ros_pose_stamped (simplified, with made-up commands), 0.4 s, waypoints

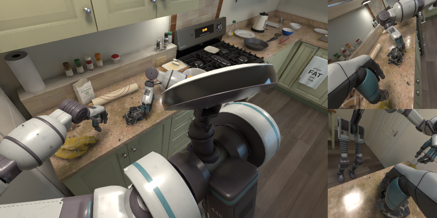R 644 -157 947, 0 0 -100, -56 83 1, 40, tips 21 28 154, 30 88 155, 5 88 155. L 601 175 1058, 1 0 -100, -70 71 -1, 38, tips 21 -29 153, 30 -87 155, 6 -87 154. Base. Camera -66 287 1796, 55 -45 -71, -60 -80 4
right_pose: {position: {x: 0.6437, y: -0.1565, z: 0.9471}, orientation: {x: 0.291, y: -0.957, z: -0.003, w: 0.001}}
right_gripper: {position: 0.0398}
right_thumb: {thumb_x: 0.0207, thumb_y: 0.0278, thumb_z: 0.1537}
right_index: {index_x: 0.0303, index_y: 0.0877, index_z: 0.1550}
right_middle: {middle_x: 0.0053, middle_y: 0.0881, middle_z: 0.1547}
left_pose: {position: {x: 0.6012, y: 0.1750, z: 1.0580}, orientation: {x: -0.381, y: 0.924, z: -0.002, w: 0.004}}
left_gripper: {position: 0.0378}
left_thumb: {thumb_x: 0.0214, thumb_y: -0.0288, thumb_z: 0.1533}
left_index: {index_x: 0.0297, index_y: -0.0870, index_z: 0.1546}
left_middle: {middle_x: 0.0056, middle_y: -0.0870, middle_z: 0.1543}
base: {forward: 0.0000, left: 0.0000, turn_left: 0.000}

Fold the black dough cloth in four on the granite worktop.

right_pose: {position: {x: 0.6439, y: -0.1571, z: 0.9346}, orientation: {x: 0.290, y: -0.957, z: -0.002, w: 0.000}}
right_gripper: {position: 0.0399}
right_thumb: {thumb_x: 0.0209, thumb_y: 0.0277, thumb_z: 0.1537}
right_index: {index_x: 0.0303, index_y: 0.0879, index_z: 0.1550}
right_middle: {middle_x: 0.0054, middle_y: 0.0882, middle_z: 0.1547}
left_pose: {position: {x: 0.6011, y: 0.1751, z: 1.0580}, orientation: {x: -0.381, y: 0.924, z: -0.002, w: 0.004}}
left_gripper: {position: 0.0376}
left_thumb: {thumb_x: 0.0213, thumb_y: -0.0290, thumb_z: 0.1533}
left_index: {index_x: 0.0297, index_y: -0.0868, index_z: 0.1545}
left_middle: {middle_x: 0.0056, middle_y: -0.0871, middle_z: 0.1542}
base: {forward: 0.0000, left: -0.0001, turn_left: 0.000}
